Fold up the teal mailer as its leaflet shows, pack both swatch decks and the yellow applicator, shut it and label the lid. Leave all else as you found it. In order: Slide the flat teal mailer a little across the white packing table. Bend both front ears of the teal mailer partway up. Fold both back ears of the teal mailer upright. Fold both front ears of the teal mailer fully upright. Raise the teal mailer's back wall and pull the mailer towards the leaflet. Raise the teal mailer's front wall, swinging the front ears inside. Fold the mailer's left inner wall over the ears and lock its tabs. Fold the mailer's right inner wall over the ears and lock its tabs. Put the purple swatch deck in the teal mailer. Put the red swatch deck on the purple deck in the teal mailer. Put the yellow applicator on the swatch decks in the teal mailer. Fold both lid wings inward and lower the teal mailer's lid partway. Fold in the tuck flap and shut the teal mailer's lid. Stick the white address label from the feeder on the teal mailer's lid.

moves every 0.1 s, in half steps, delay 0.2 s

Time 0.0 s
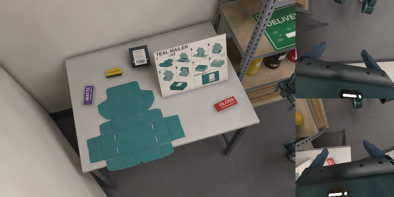C563 R649842413501600500538500407110e682801477 L659851338500600500538500407110e701807277

hold
B501501499
B505503495
B510505489
B516508484
B521510479
B526513474
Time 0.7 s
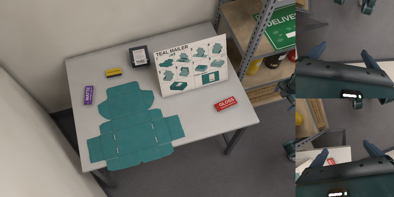C563 R648842413501600500536500407110e682801477 L658851338500600500536500407110e698807276

B531515469
B535517464
B539519460
B544521456
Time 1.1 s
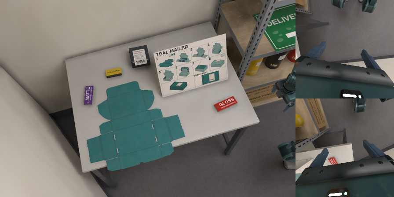C563 R643842412501600500529499404110e683801474 L647851337500600500529500404110e683807272

B548523451
B551524448
B555525444
B558526442
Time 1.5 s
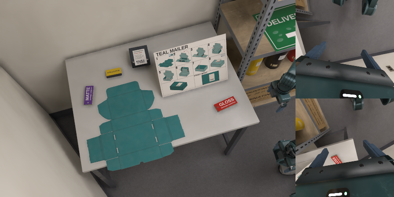C563 R636842412501600500516500401110e683801468 L630851337500600500517500401110e657807268

B560527439
B563529437
B565530435
B566530434
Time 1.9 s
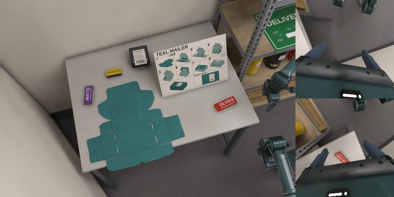C563 R625842414500600499496499400110e682801458 L604851341500600500497500400110e611807269

B568530432
B568530431
B568530431
B568530432
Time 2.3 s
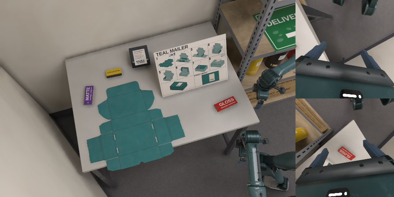C563 R615842418500600499479499402110e679801452 L582851350500600500479500402110e582807276

B567530433
B565530434
B564529435
B562528438
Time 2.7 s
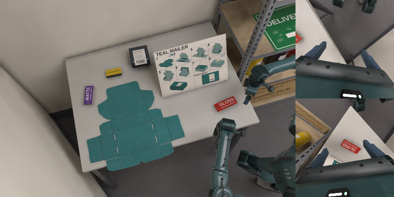C563 R604842425500600499457499410110e674801443 L556851366500600500457500410110e534807297

B560527439
B557526442
B554525446
B551524449
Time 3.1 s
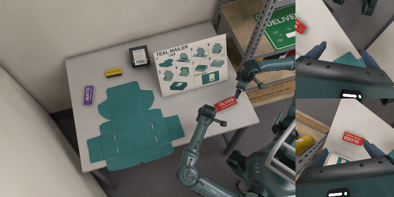C563 R597842432500600499443500418110e670801439 L540851382500600500443500418110e511807314

B547522453
B543521456
B538519461
B534517465
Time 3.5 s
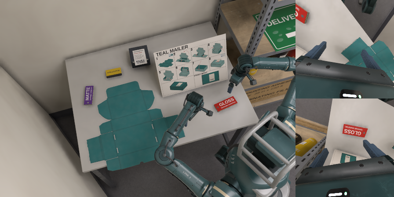C563 R591842439500600499431500428110e664801434 L527851399500600500431500428110e488807336

B529514470
B525512474
B520510480
B514507485
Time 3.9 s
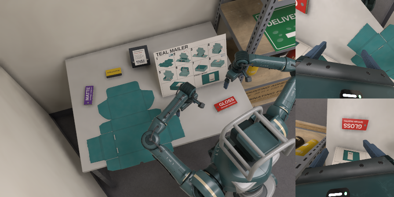C563 R588842444500600499423500436110e660801432 L520851411500600500423500436110e475807353

B509505490
hold
hold
hold
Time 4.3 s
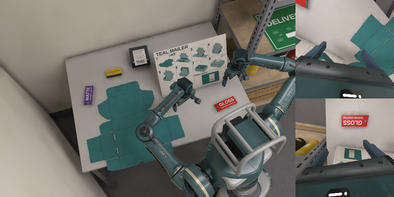C563 R587842447500600499420500440110e659801431 L518851417500600500420500440110e469807361

hold
hold
E501501
E511514
E533542
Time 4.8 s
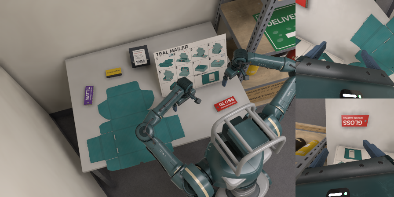C563 R587842447500600499420500440110e659801431 L518851417500600500420500440110e469807361

E558574
E575596
E577599
E561579
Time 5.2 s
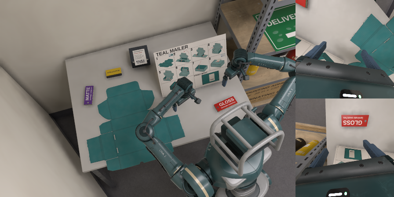C563 R587842447500600499420500440110e659801431 L518851417500600500420500440110e469807361

hold
hold
hold
hold
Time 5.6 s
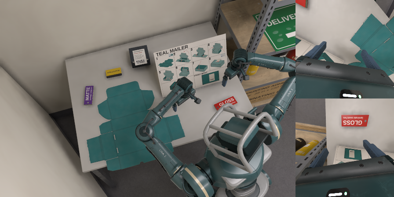C563 R587842447500600499420500440110e659801431 L518851417500600500420500440110e469807361

hold
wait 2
R500498500 L500498500
R500486500e500486500 L500486500e500486500
R500470500e500468500 L500470500e500470500
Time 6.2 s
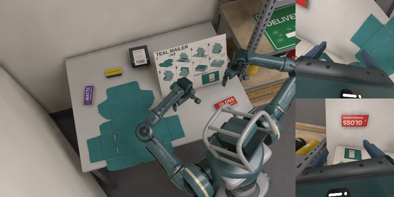C563 R587842447500600499420500440110e659801431 L518851417500600500420500440110e469807361

R500456500e500456500 L500456500e500456500
R500448500e498454501 L500448500e500452500
R500446500e498452501 L500446500e502450499
R500454500e500454500 L500452500e500454500
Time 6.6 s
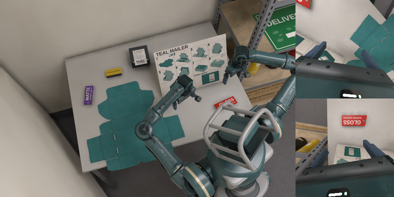C563 R587833447500600499420500440110e658793431 L518842417500600500420500440110e469799361

R500456500e500456500 L500458500e500456500
R500466500e500460500 L500466500e500462500
R500480500e502472499 L500480500e498474501
hold
